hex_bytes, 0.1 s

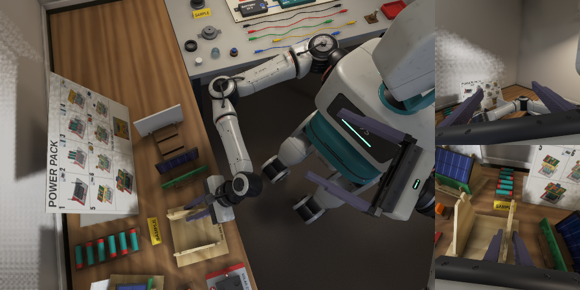R -79 846 120, -63 76 -16, -25 0 97, 26. L 219 458 194, -85 2 52, 50 -23 83, 128. Base. Camera 895, 1 92 39, 100 -1 0

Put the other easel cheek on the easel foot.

800800800800800800C3F800800800800800800000800800800
